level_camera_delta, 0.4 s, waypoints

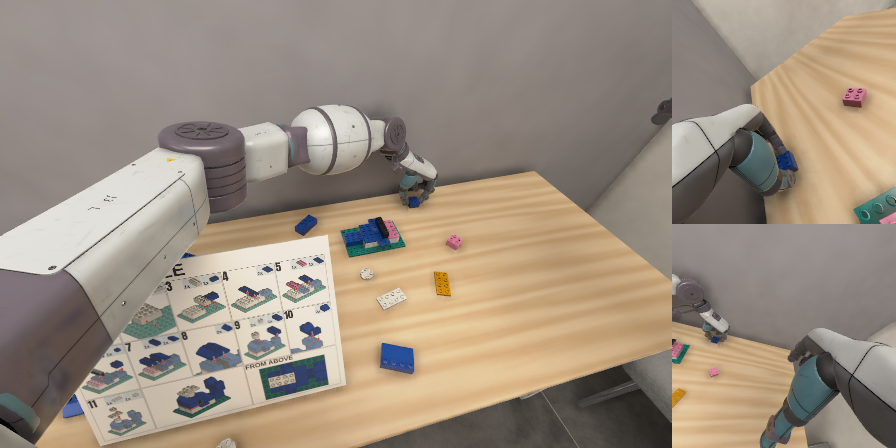R 485 191 344, 0 100 0, 19 0 98, 85, tips 21 -14 152, 22 129 153, 9 55 93. L 241 572 655, 1 100 1, -98 1 -21, 15, tips 22 -34 153, 23 -83 155, 8 -54 93. Base. Head 11 46. Camera 595, 0 72 69, 100 0 0

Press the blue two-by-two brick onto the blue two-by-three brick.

R500500500500500500499t500500500i500500500m500500500 L500492500500500500485t502478493i503521493m500500495 B500500500 E499500
